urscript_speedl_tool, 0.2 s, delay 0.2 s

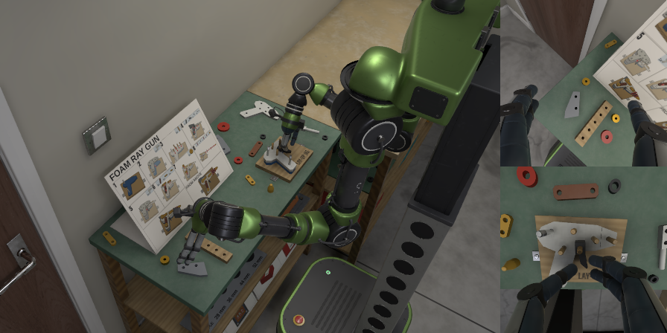R 171 1198 1231, -1 100 5, 43 -4 90, 17, tips 0 -18 145, 12 16 146, -12 16 147. L -145 1102 767, -49 87 7, -9 -13 99, 126, tips 0 75 145, 12 -74 147, -12 -74 147. Base. Camera 1281, 2 73 68, 100 -3 0

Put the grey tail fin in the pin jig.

speedl(in_tool([-0.003, 0.230, -0.056, 0.01, 0.12, 0.57]), a=5) # right
rq_move(222) # right
set_thumb([0.000, 0.000, 0.000]) # right
set_index([0.000, 0.000, 0.000]) # right
set_middle([0.000, 0.000, 0.000]) # right
speedl(in_tool([-0.062, 0.004, 0.050, 0.40, 0.41, 1.44]), a=5) # left
rq_move(50) # left
set_thumb([0.000, -0.021, 0.002]) # left
set_index([0.000, 0.023, 0.003]) # left
set_middle([0.000, 0.023, 0.003]) # left
set_base([0.000, 0.000, 0.00])
